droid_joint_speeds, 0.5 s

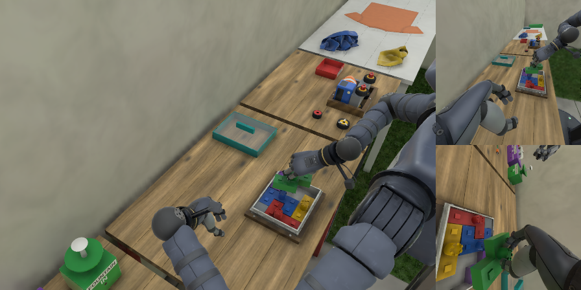R joints 46 43 -88 135 4 -76 27, 394 -81 162, 44 -27 -86, 53 85 0, 20, tips 15 29 124, 23 64 125, 6 64 125, -10 42 56, -22 42 51. L joints 9 60 -1 104 106 -85 -18, 401 301 264, -39 -37 -84, -69 73 0, 34, tips 15 -22 124, 24 -71 125, 6 -71 125, -10 -41 65, -21 -39 60. Torso joints 791. Base. Camera 50 727 1054, 48 -56 -67, -75 -67 2

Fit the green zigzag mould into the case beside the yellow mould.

[-0.26, 0.08, -0.06, -0.10, -0.38, -0.17, 0.41, 0.94, 0.000, 0.000, 0.000, 0.000, 0.000, 0.000, 0.000, 0.000, 0.000, 0.000, 0.000, 0.000, 0.000, 0.000, 0.000, 0.00, 0.00, 0.00, 0.00, 0.00, 0.00, -0.01, 0.65, 0.000, 0.000, 0.000, 0.000, 0.000, 0.000, 0.000, 0.000, 0.000, 0.000, 0.000, 0.000, 0.000, 0.000, 0.000, 0.002, 0.000, 0.000, 0.000]
